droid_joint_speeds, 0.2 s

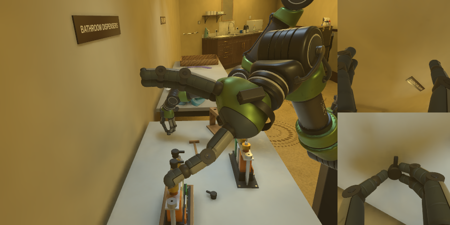R joints 18 25 53 -22 -42 -146, 626 -426 52, 0 0 -100, -76 65 0, 17, tips 0 -18 145, 12 17 146, -12 16 146. L joints 35 2 142 -10 -87 -46, 511 497 521, 96 28 -8, -25 64 -73, 126, tips 0 75 145, 12 -74 147, -12 -74 147. Torso joints 788. Base. Camera 465 785 653, 12 -92 -37, -99 -10 -7

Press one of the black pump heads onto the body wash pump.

[0.01, 0.00, -0.01, 0.01, 0.01, -0.01, 0.98, 0.000, 0.000, 0.000, 0.000, 0.000, 0.000, 0.000, 0.000, 0.000, -0.02, -0.01, 0.02, -0.02, -0.01, 0.01, 0.00, 0.000, 0.000, 0.000, 0.000, 0.000, 0.000, 0.000, 0.000, 0.000, 0.000, 0.000, 0.180, 0.00]
